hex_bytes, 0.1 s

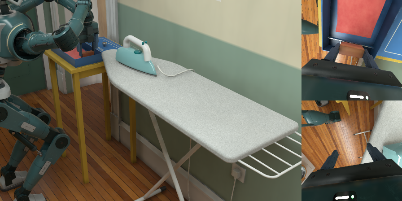R -312 639 1792, 0 100 0, 81 0 58, 88. L -353 746 2006, -6 100 7, 81 1 59, 69. Base. Camera 809, 0 46 89, 100 0 0

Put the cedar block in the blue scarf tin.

8008008008008008003237EE7FD82A800800800771800800800
